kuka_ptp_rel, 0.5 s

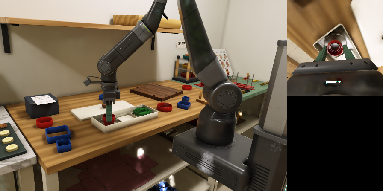R joints -48 37 98 0 44 -12, 402 280 909, 0 0 -100, 86 -50 0, 53. Torso joints 471. Base. Camera -310 741 1270, 70 -65 -30, -66 -75 6

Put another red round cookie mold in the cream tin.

PTP_REL {A1 -0.02, A2 1.86, A3 0.40, A4 0.00, A5 -2.27, A6 0.02}
GRIP(49.3)
